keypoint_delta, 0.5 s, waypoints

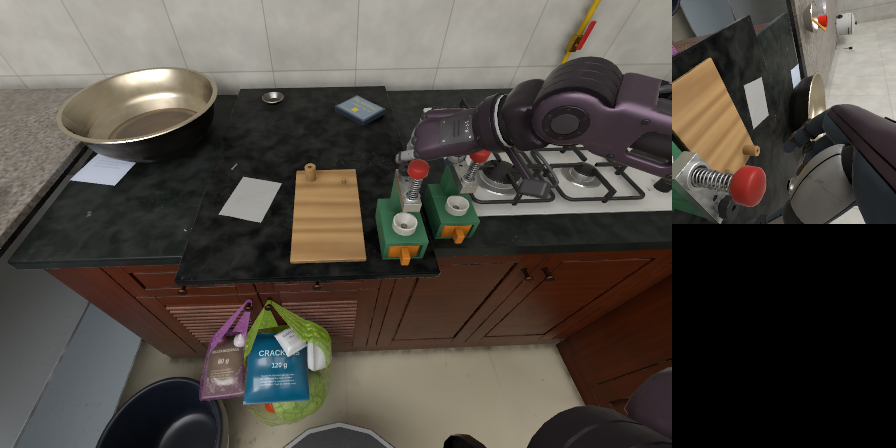R 137 296 378, 3 79 61, -100 0 5, 44, tips 13 1 105, 13 78 105, 5 36 62, -8 34 56, -18 33 50. Base. Head -11 50. Camera 542, 0 77 64, 100 0 0

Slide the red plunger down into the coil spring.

R504464407505500500496500500t500500500i500500500m500500500r500500500l500500500 B500500500
